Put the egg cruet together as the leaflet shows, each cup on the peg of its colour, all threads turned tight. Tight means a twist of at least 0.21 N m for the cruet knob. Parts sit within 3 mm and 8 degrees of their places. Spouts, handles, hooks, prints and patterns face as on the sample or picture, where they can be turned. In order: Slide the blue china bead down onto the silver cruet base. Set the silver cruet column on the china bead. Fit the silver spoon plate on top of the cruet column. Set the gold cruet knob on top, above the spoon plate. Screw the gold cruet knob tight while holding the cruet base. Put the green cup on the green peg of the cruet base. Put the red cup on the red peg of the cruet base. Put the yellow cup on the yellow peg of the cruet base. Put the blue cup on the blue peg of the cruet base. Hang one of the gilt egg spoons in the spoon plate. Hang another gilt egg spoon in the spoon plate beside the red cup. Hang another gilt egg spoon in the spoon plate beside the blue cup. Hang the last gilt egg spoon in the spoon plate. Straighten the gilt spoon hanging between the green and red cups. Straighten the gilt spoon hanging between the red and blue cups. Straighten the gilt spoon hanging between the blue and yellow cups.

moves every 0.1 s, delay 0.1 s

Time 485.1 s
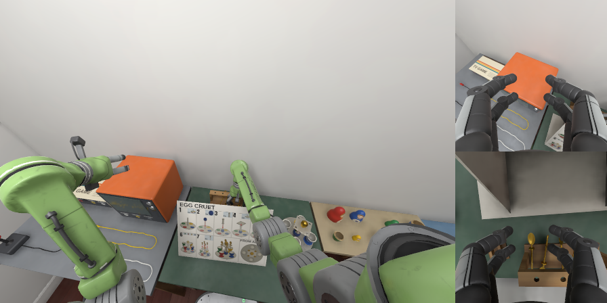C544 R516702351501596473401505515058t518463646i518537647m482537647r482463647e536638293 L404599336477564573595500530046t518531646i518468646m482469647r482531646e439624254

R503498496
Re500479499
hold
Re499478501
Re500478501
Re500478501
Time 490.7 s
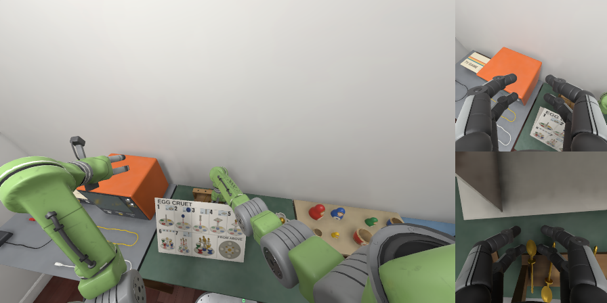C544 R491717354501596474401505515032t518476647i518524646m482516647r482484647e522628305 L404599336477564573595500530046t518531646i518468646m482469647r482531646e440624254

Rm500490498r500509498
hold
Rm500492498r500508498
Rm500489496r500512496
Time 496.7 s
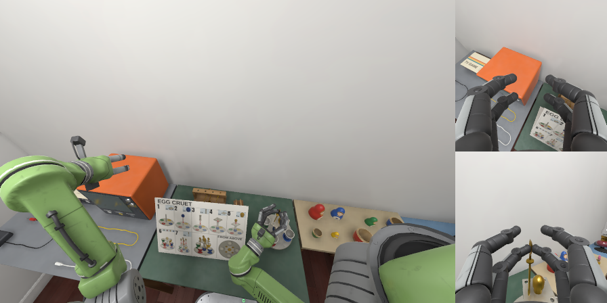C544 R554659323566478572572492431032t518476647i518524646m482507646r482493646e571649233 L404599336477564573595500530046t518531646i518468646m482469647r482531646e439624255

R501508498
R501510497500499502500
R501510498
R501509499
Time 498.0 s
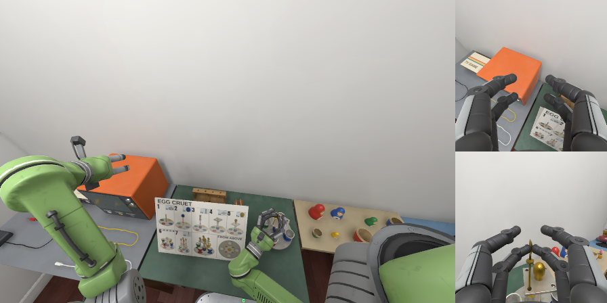C544 R555668322566480572573493432032t518476647i518524646m482507646r482493646e570650234 L404599336477564573595500530046t518531646i518468646m482469647r482531646e439624255

R500530498500501501500
R500526499
R500519499
R500512499
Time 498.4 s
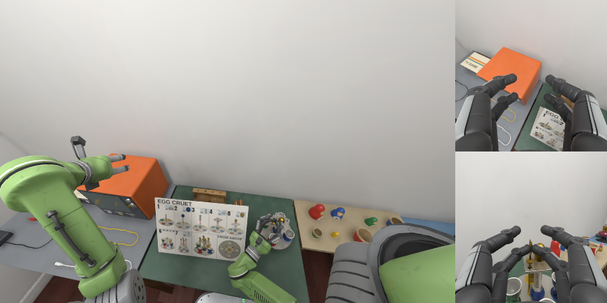C544 R555680322567480572572494431032t518476647i518524646m482507646r482493646e566652237 L404599336477564573595500530046t518531646i518468646m482469647r482531646e439624255

R500507499
hold
hold
hold
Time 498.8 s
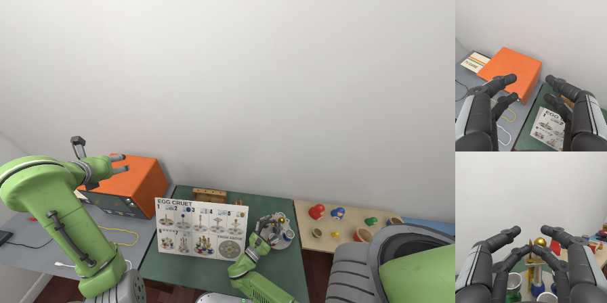C544 R555682322567480572572494431032t518476647i518524646m482507646r482493646e564652239 L404599336477564573595500530046t518531646i518468646m482469647r482531646e439624255

hold
Rt500504500i500497500m500502501r500499501
Rt500506500i500495500
Rt500506500
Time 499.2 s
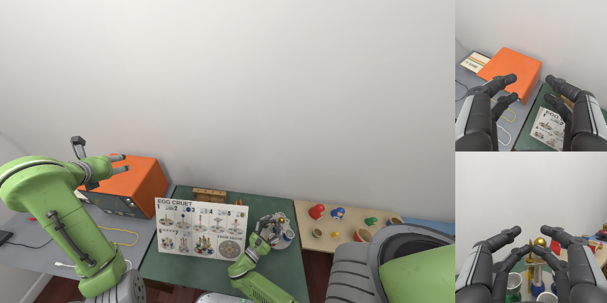C544 R555682322567480572572494431028t518478647i518523646m482508646r482492647e564652239 L404599336477564573595500530046t518531646i518468646m482469647r482531646e439624255

Ri500495500
R501498499i500497500m500509500r500491499
R501487499m500510500r500489499
R500475500m500508500r500492500
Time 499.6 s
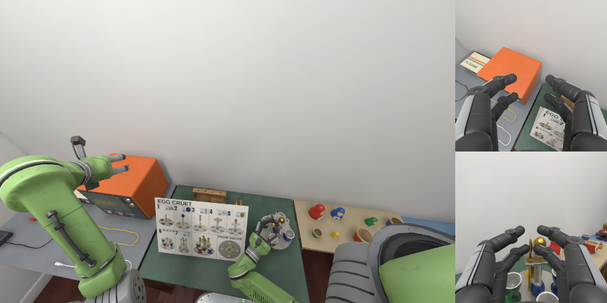C544 R555682322567481572572494431019t518483647i518517646m482513647r482488646e564652238 L404599336477564573595500530046t518531646i518468646m482469647r482531646e439624255

R496462501500500503500m500502500r500497500
R491453502501500506500
R485449505501500512500r500501500
R480448508502500519500
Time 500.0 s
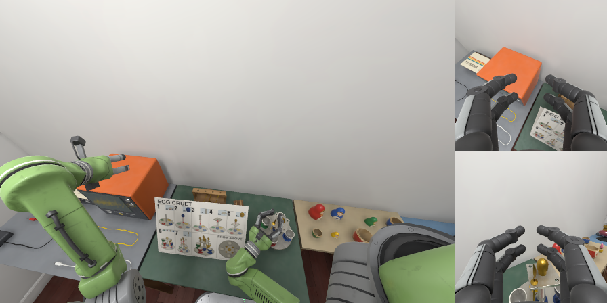C544 R552665323568485572572499431018t518483647i518517646m482517647r482482646e569650236 L404599336477564573595500530046t518531646i518468646m482469647r482531646e439624255

R476449510503501525500
R473452512503503529500
R471458514504505533500
R470465515504508536500
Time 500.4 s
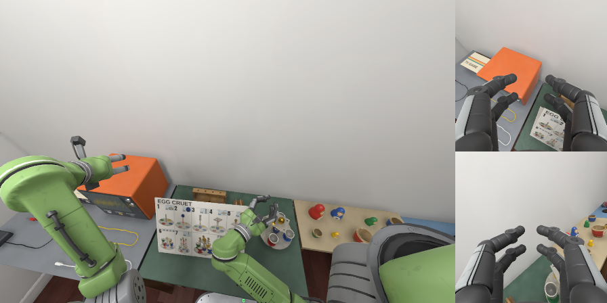C544 R542645328571510570565528430018t518483647i518517646m482517647r482483646e563651241 L404599336477564573595500530046t518531646i518468646m482469647r482531646e439624255

R470475516504511537500
R471485516504512535500
R479493512502510525500
R488498507501507515500
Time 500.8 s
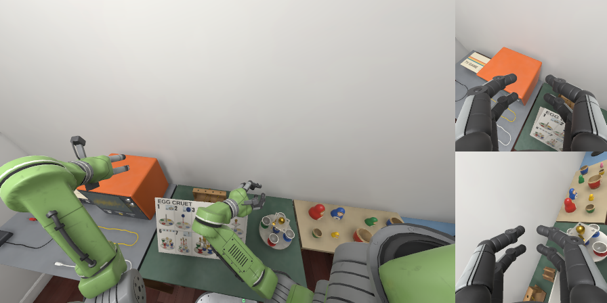C544 R529637334568542560531558425018t518483647i518517646m482517647r482483646e542651255 L404599336477564573595500530046t518531646i518468646m482469647r482531646e440624255

R493501504501505510500
R494501504501505510500
R493502504500505509500
R492501504500505509500
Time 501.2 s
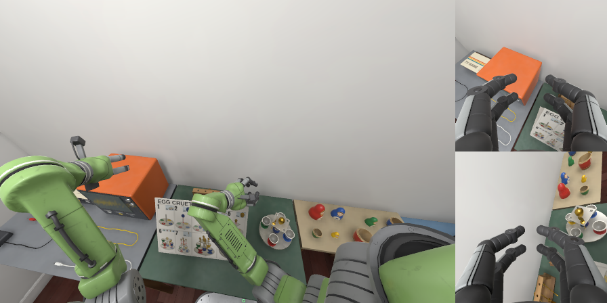C544 R525638337565552555515563423018t518483647i518517646m482517647r482483646e534649262 L404599336477564573595500530046t518531646i518468646m482469647r482531646e439624255

R492501504501505509500
R490504507501508513500
R484509510500512518500
R481511513500515521500
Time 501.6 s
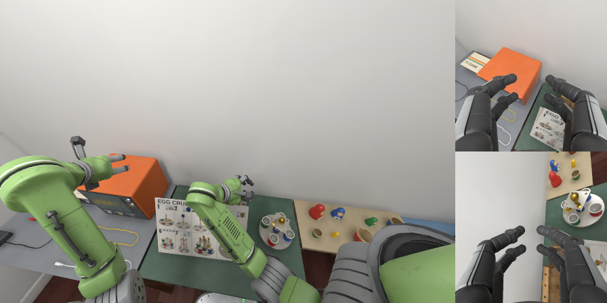C544 R521640340561562549496564423018t518483647i518517646m482517647r482483646e533640264 L404599336477564573595500530046t518531646i518468646m482469647r482531646e440624255

R476518516500519524500
R471526520499523527500
R469533522498526527500
R468536522497528526500
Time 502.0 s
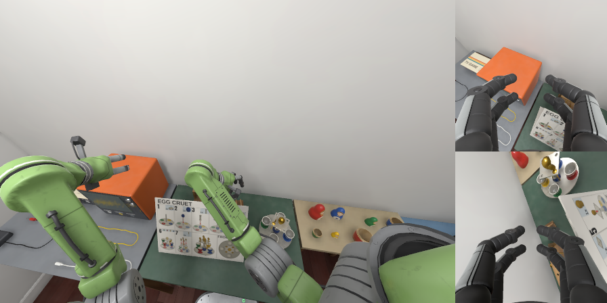C544 R510650347548582531452554431018t518483647i518517646m482517647r482483646e528626272 L404599336477564573595500530046t518531646i518468646m482469647r482531646e439624255

R468537520495528524500
R468538519494528522500
R468539517493528519500
R468540515492527517500
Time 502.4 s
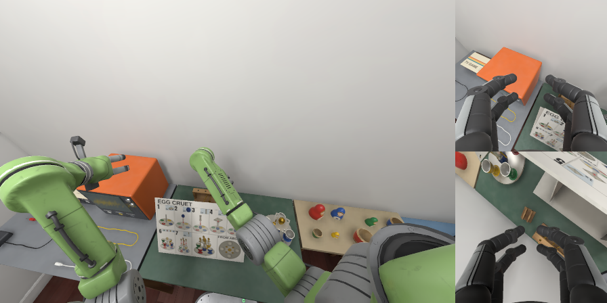C544 R496667355528596507414528456018t518483647i518517646m482517647r482483646e523620286 L404599336477564573595500530046t518531646i518468646m482469647r482531646e440624254

R468541511492526515500
R468542508492524512500e489488529
R472540504493520510500e489489525
R476535500494515508500e490495520 Le499499501
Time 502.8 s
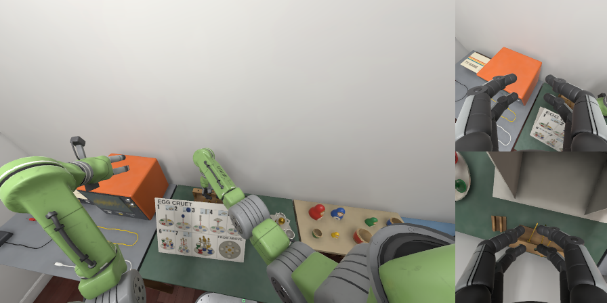C544 R481685358509599487401508489018t518483647i518517646m482517647r482483646e517615299 L404599336477564573595500530046t518531646i518468646m482469647r482531646e440624254

R482527497496511506500
R487518497498507504500
R493511497499503502500
R496506497500501501500
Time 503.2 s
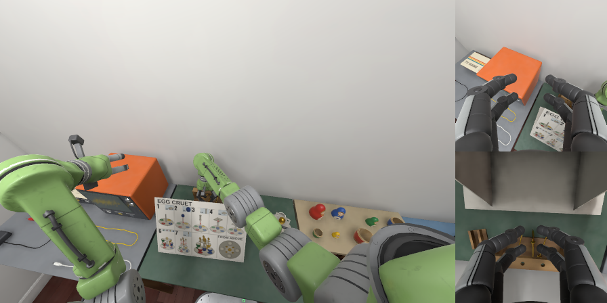C544 R474694357500598479400501503018t518483647i518517646m482517647r482483646e514613306 L404598335477564573595500530046t518531646i518468646m482469647r482531646e440623254

R498502498500501501500
hold
hold
hold
hold
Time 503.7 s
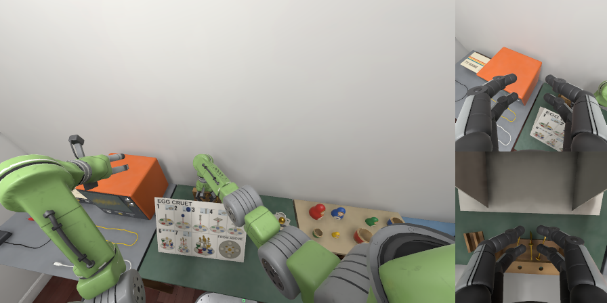C544 R473695357499598479400500505018t518483647i518517646m482517647r482483646e513613307 L404598336477564573595500530046t518531646i518468646m482469647r482531646e440623254

hold
R502499499
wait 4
R502499498 B500502498
R502499498501499500500 B501504496
R501499497 B501506494
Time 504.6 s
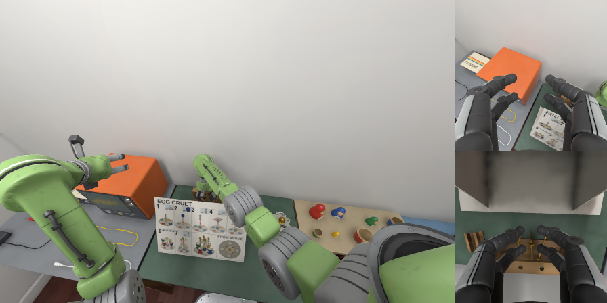C544 R473695357499598479400500504018t518483647i518517646m482517647r482483646e513613306 L404598336477564573595500530046t518531646i518468646m482469647r482531646e440623254

R501500497500498500500 B502508493
R501500496 B502509491
R501499496500498500500 B502511490
R502499496500497500500 B502512489
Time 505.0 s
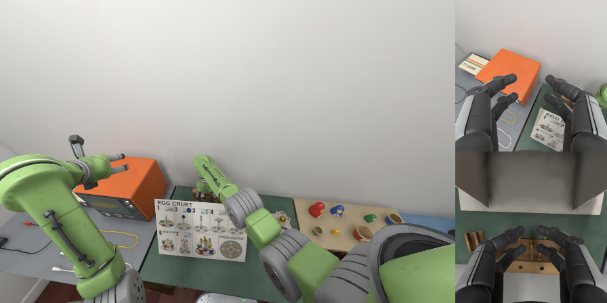C544 R474695356500598480400500502018t518483647i518517646m482517647r482483646e514614305 L404598336477564573595500530046t518531646i518468646m482469647r482531646e440623254

R503499496500497500500 B503513487
R502500495500497500500 B503514486
R503500495500497500500 B503515485
R503499496500497500500 B503516485
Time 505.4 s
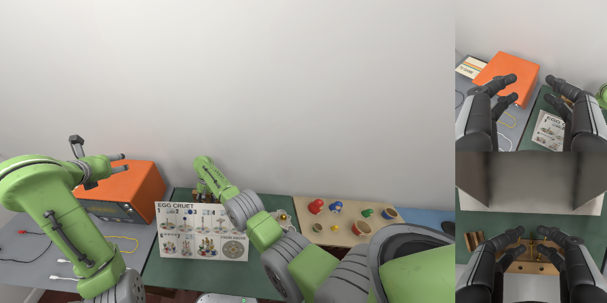C544 R474695354501598480400500497018t518483647i518517646m482517647r482483646e514614304 L404598336477564573595500530046t518531646i518468646m482469647r482531646e440623254

R503499495500497500500 B504516484
R502499495500497500500 B504516484
R502499495500497500500 B504516484
R504500496500497500500 B503516485
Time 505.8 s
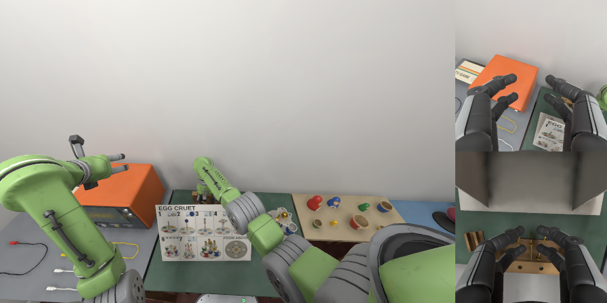C544 R475695353502598480400500493018t518483647i518517646m482517647r482483646e515616302 L404598336477564573595500530046t518531646i518468646m482469647r482531646e441623254

R504499496500497500500 B503516485
R503499495500497500500 B503515486
R503499495500497500500 B503514486
R503499496500497500500 B503513487
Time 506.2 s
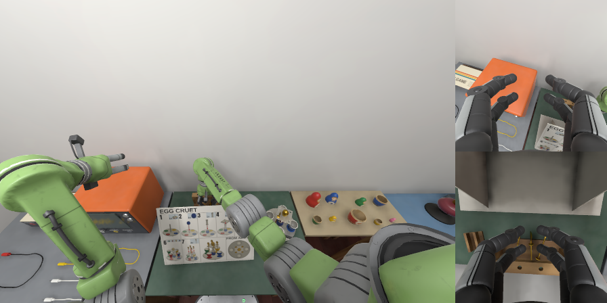C544 R476695351503598480401500488018t518483647i518517646m482517647r482483646e516616301 L404598336477564573595500530046t518531646i518468646m482469647r482531646e440623254

R503499497500497500500 B503512488
R503500497 B502510490
R503499498500499500500 B502509492
R503499497500499501500 B501507493
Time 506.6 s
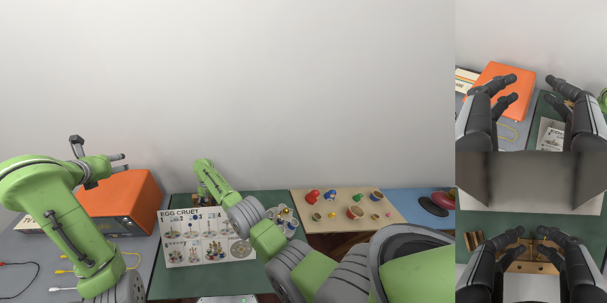C544 R477695350503598480401500485018t518483647i518517646m482517647r482483646e517617300 L404598336477564573595500530046t518531646i518468646m482469647r482531646e440623254

R502499497500499501500 B501506494
R502500498500499500500 B501504496
hold
R501499499
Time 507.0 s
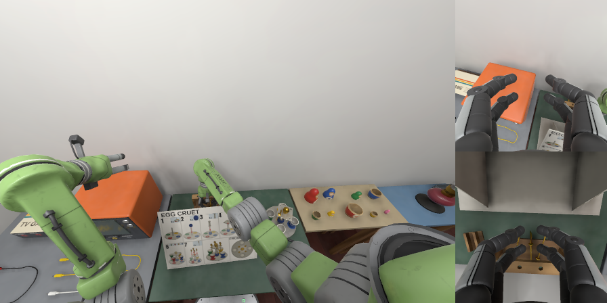C544 R477695350503598480401500484018t518483647i518517646m482517647r482483646e517618299 L404598336477564573595500530046t518531646i518468646m482469647r482531646e440623254

hold
hold
hold
hold
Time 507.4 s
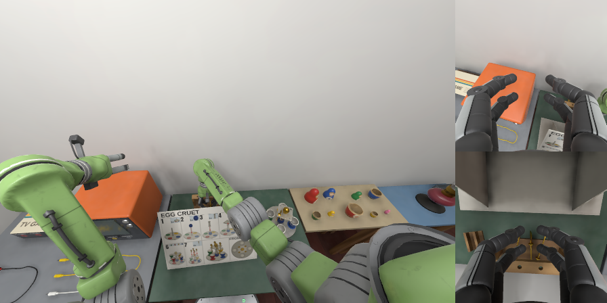C544 R477695350503598480401500484018t518483647i518517646m482517647r482483646e516618299 L404598336477564573595500530046t518531646i518468646m482469647r482531646e440623254

hold
R501501499
R501509499
R501519499
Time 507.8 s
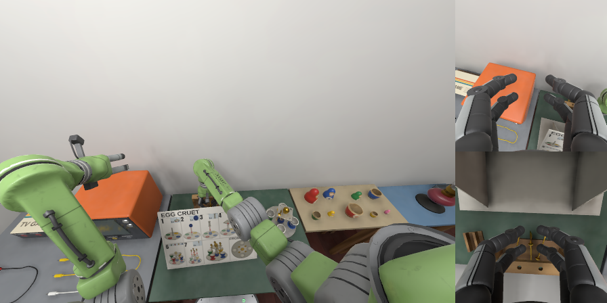C544 R477696350503598480401500484018t518483647i518517646m482517647r482483646e516618299 L404598336477564573595500530046t518531646i518468646m482469647r482531646e440623254

R502525499
R502526500
R501526500500501500500
R501526500
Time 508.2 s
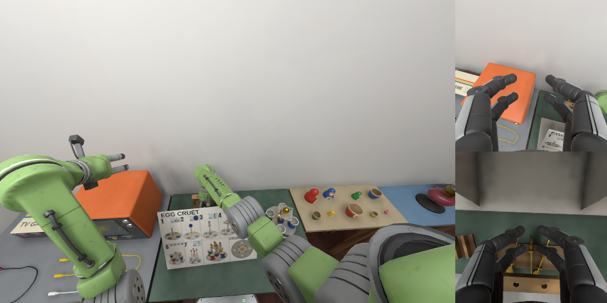C544 R477707350504598479401500484018t518483647i518517646m482517647r482483646e515620301 L404598336477564573595500530046t518531646i518468646m482469647r482531646e440623254

R501522499
R502518499
R501512499
R501506499
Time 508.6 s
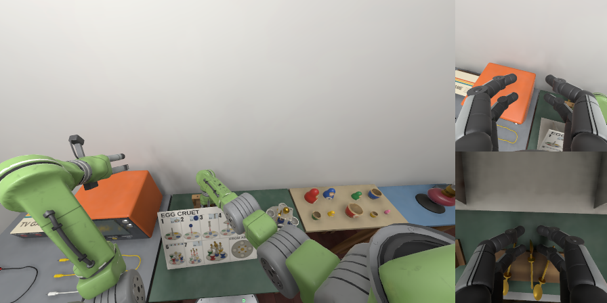C544 R477716350504598479401500484018t518483647i518517646m482517647r482483646e513620304 L404598336477564573595500530046t518531646i518468646m482469647r482531646e440623254

R501502499
hold
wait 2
Rm500490498r500510498
hold
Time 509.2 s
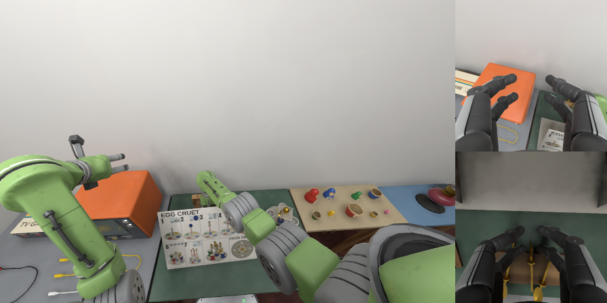C544 R477717350503598479401500484018t518483647i518517646m482517647r482483646e513620305 L404598336477564573595500530046t518531646i518468646m482469647r482531646e440623254

Rm500490498r500510498
Rm500494499r500506499
Rm500492498r500509498
Rm500490497r500510498
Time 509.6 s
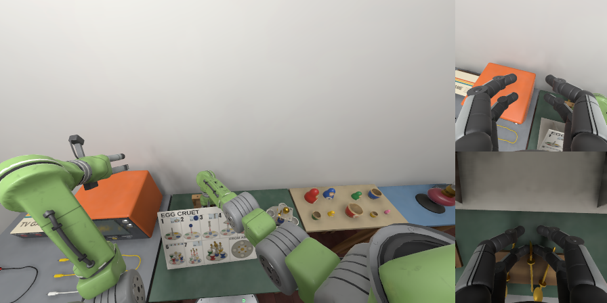C544 R477717350503598479401500484018t518483647i518517646m482509646r482491645e513620305 L404598336477564573595500530046t518531646i518468646m482469647r482531646e440623254

Rm500489496r500510497
Rm500487495r500512495
Rm500486493r500514493
hold
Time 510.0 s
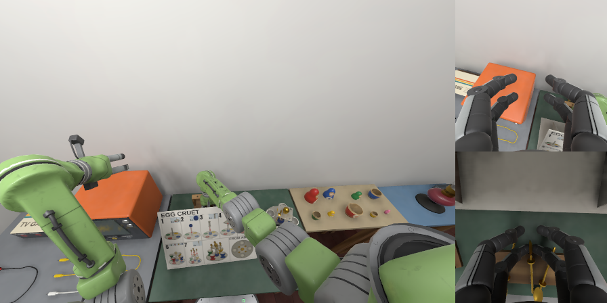C544 R477717350503598479401500484018t518483647i518517646m482508646r482492647e513620305 L404598336477564573595500530046t518531646i518468646m482469647r482531646e440623254

hold
hold
R503497496
R504496493499499500500
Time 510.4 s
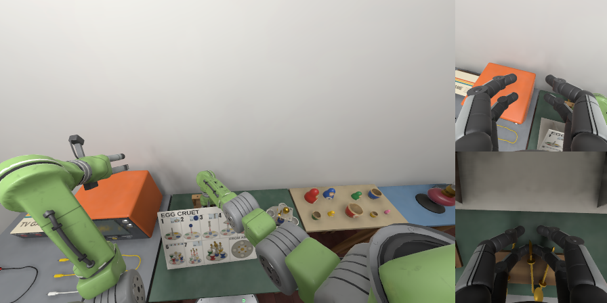C544 R477717350503598479401500484018t518483647i518517646m482507646r482492646e513620305 L404598336477564573595500530046t518531646i518468646m482469647r482531646e440623254

R506495489498498500500
R508493487497496499500
R512491487495489498500
R515490489494482497500
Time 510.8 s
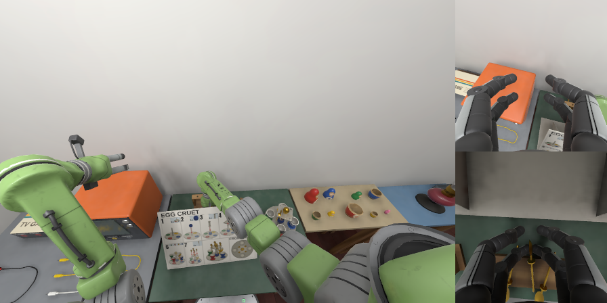C544 R479715346505597477402500481018t518483647i518517646m482507646r482492646e515623301 L404598336477564573595500530046t518531646i518468646m482469647r482531646e440623254

R517490489492480497500
R518489489492480497500
R518488489493479497500
R517488489495478496500
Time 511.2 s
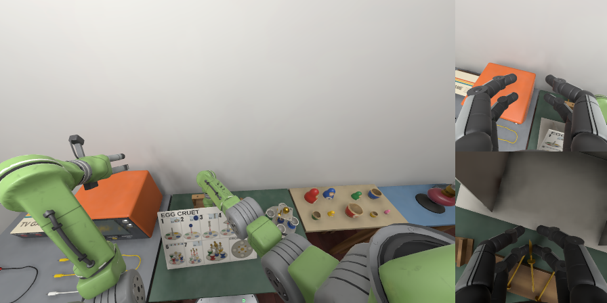C544 R486711342516594470411501455018t518483647i518517646m482507646r482492646e515621301 L404598336477564573595500530046t518531646i518468646m482469647r482531646e440623254

R515489491496478495500
R513490492496478495500
R512487494495478495500
R511481497494479495500
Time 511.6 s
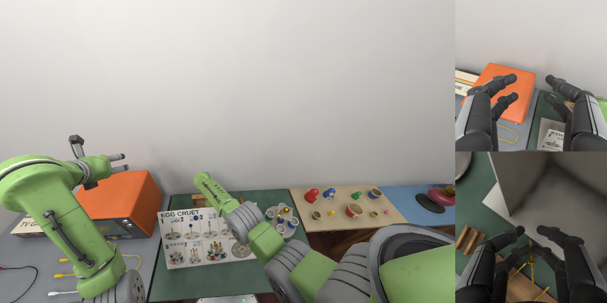C544 R493707338531591471430502429018t518483647i518517646m482507646r482492646e515622297 L404598336477564573595500530046t518531646i518468646m482469647r482531646e440623254

R508469505495486496500
R503459512497494496500e494481509
R499453517498498497500e492479514
R498455518498498497500e491477516
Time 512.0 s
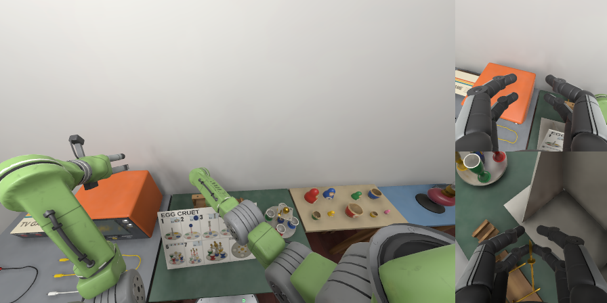C544 R496694340542587473446500416018t518483647i518517646m482507646r482492646e513618297 L404598336477564573595500530046t518531646i518468646m482469647r482531646e440623254

R501464515500500498500
R507473511502502499500
R521482509507508501500
R536487509513514504500e531513483
